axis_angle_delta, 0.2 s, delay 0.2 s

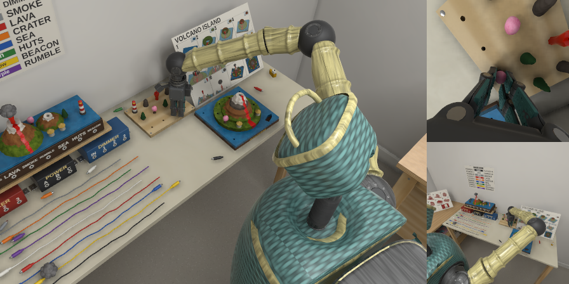R 831 -87 40, 0 0 -100, 79 -62 0, 17. Base. Camera -184 469 1204, 52 -39 -76, -53 -85 6

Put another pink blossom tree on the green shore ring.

position: 0.0 0.0 3.3; gripper: 1.5
base: 0.0 0.0 0.0
